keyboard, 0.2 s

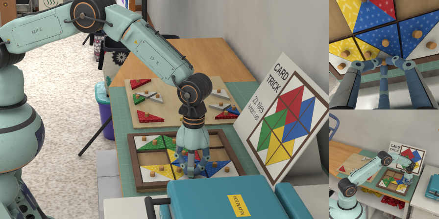R 88 805 1319, 0 100 0, 80 0 -60, 8, tips 0 -13 146, 12 5 146, -9 5 145. Base. Camera 842, 1 42 91, 100 -2 0

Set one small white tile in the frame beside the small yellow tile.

> f1 x8 thumb -1 -2 1 index 2 2 2 middle -2 1 1
